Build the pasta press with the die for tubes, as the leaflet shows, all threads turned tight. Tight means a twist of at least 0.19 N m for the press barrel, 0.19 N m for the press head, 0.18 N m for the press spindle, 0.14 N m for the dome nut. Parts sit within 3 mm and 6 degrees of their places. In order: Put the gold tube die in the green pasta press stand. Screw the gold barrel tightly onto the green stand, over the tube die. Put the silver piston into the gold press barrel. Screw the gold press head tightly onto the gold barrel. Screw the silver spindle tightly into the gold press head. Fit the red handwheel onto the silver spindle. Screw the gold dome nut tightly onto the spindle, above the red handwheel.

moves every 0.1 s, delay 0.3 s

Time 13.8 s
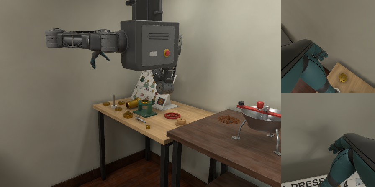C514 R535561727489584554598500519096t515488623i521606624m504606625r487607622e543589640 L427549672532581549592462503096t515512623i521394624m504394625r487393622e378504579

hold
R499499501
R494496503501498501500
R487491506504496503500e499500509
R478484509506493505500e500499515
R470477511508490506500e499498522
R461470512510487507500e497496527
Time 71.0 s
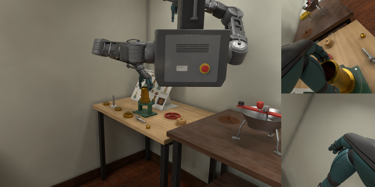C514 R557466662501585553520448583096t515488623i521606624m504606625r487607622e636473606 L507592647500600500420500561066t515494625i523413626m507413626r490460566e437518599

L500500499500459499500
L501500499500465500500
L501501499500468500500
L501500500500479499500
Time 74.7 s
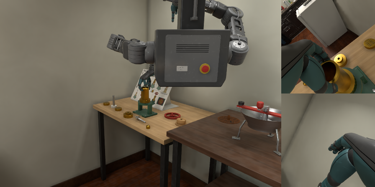C514 R557466662501585553520448583096t515488623i521606624m504606625r487607622e636473606 L507593646500600499589500546050t515486625i524421625m506422625r490457555e460510616

L501500501500530500500t492472494i499514498
L501501498499511500500t488474494i500512498
Lt485478495i500510498m501512497
Lt483481496i500508499m502510497
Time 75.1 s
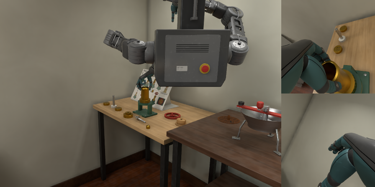C514 R557466662501585553520448583096t515488623i521606624m504606625r487607622e636473606 L507593647500600500595500470048t524486624i523423625m505423625r490457555e455505612

Lt490488498i500505499m501507498
Lt497496500i500501500m500502500
Lt502501500i500498500m499500500
Lt502503500i499497500m499498500
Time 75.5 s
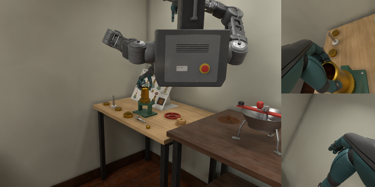C514 R557466662501585553520448583096t515488623i521606624m504606625r487607622e636473606 L507593647499600500592500461047t525485624i524424625m505422626r490457555e454504611

L500501497t500505500i499495500m499496500r500500501
Lt494510500i499490500m500491500r500502505
Lt492508500i500490500m501493500r500502507
Lt492504500i500494500r500502508
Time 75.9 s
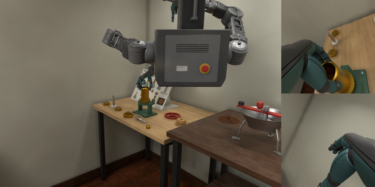C514 R557466662501585553520448583096t515488623i521606624m504606625r487607622e636473606 L507593647499600499592500460051t526487624i524421625m505420626r490457555e454504611

L500498500t495500500i501500500m501500500
L500491500i500502500r500501504
L500483500t498499500
L499479501
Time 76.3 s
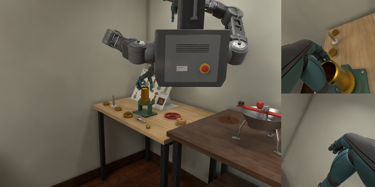C514 R557466662501585553520448583096t515488623i521606624m504606625r487607622e636473606 L507593646500600499592500461069t518495625i523411625m506412626r490459562e454504611

L499481500
L500489500
hold
hold
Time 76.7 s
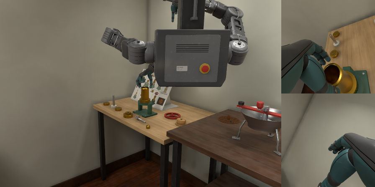C514 R557466662501585553520448583096t515488623i521606624m504606625r487607622e636473606 L507587647500600499592500461067t515494625i524413625m506413626r490460566e453501609

L500500500
hold
Lt500502500i499497500m500506498
Lt500508501i496491501m499523488
Lt500514500i494485500m499540467
Lt500515498i493486498m500536459
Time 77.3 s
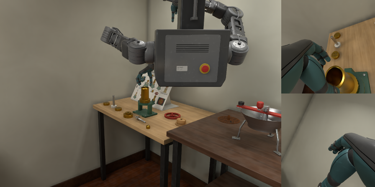C514 R557466662501585553520448583096t515488623i521606624m504606625r487607622e636473606 L507584646500600499592500461067t515494625i524413625m506413626r490460566e452500609

Lt500510498m501520465
hold
Lm500502493
Li500499500m500500495
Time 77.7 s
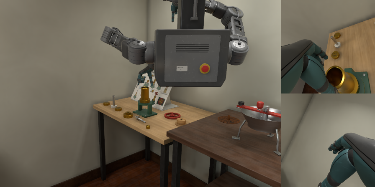C514 R557466662501585553520448583096t515488623i521606624m504606625r487607622e636473606 L507584646500600499592500461068t515507625i518398625m505451596r490460566e452500609

hold
hold
hold
L490492505505496501500t500484502i499512502
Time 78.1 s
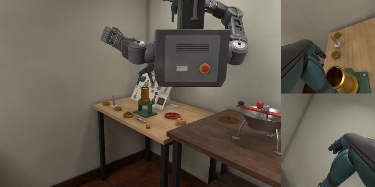C514 R557466662501585553520448583096t515488623i521606624m504606625r487607622e636473606 L507584646500600499592500461071t515512623i515395624m506457577r490460566e452500609

L479486509509491501500e490492490
L471488512511489501500t500486501i500513501
L468494514512488502500t500491500i500511500
L466501515513487501500t500491499i500510499
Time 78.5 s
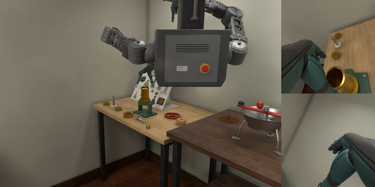C514 R557466662501585553520448583096t515488623i521606624m504606625r487607622e636473606 L506583647499600502593502463068t515509624i515397624m506456575r490460566e452500608

L465508515513487500500t500490500i500511500
L464514515514488499500t500490500i500511500
L464516516514488499500t500498500i500504500m500500499
L465516516514488499500t501489499i501512499m500500497r500499498
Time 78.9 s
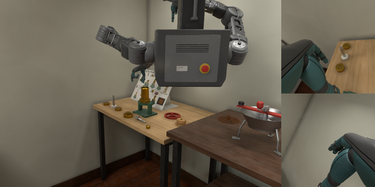C514 R557466662501585553520448583096t515488623i521606624m504606625r487607622e636473606 L492579654496598519598508481042t515492625i515414625m506456575r490460566e445499603

L465516516513489500500t500498500i500502500m501500500r500499500
L465516516513488500500t500498500m500500501r500500501e489520493
L465516516514488499500
L465517516514488499500
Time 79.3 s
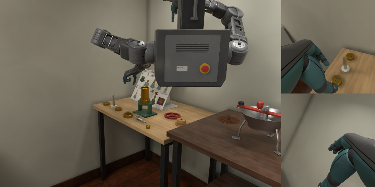C514 R557466662501585553520448583096t515488623i521606624m504606625r487607622e636473606 L477586662492592538600508501029t515484625i515423625m506456574r490460565e439505599

L465517517514489499500
L467518517513489499500
L471519516511490499500
L482519513506494500500
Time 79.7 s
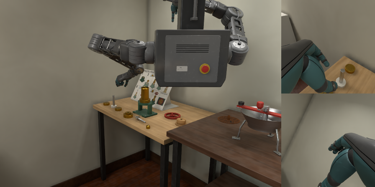C514 R557466662501585553520448583096t515488623i521606624m504606625r487607622e636473606 L461593669485583553598505520026t515482625i515425625m506456574r490460566e435512596

L492518510
L498511505501500500500
L500504502
L500500500
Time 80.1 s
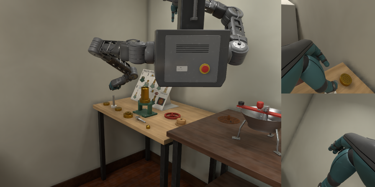C514 R557466662501585553520448583096t515488623i521606624m504606625r487607622e636473606 L449600676478575563594500534026t515482625i515425625m506456574r490460566e436518597

hold
hold
hold
hold
hold
